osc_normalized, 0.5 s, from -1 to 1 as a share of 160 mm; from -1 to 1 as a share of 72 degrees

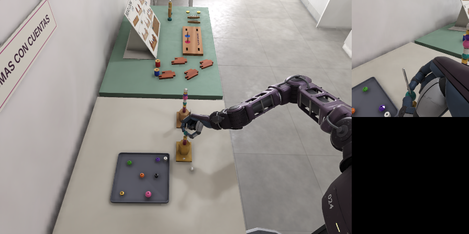R 514 -283 125, 58 50 -65, 65 -76 -1, 5, tips 14 25 91, 15 48 92, 5 38 54, -9 36 48, -18 34 44. Base. Camera 481 272 832, 8 -66 -74, -99 -15 3

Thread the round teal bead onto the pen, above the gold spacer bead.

[-0.003, -0.004, -0.079, 0.000, 0.000, 0.000, 1.00, 0.000, 0.000, 0.000, 0.000, 0.000, 0.000, 0.000, 0.000, 0.000, 0.000, 0.000, 0.000, 0.000, 0.000, 0.000, 0.000, 0.000, 0.000]
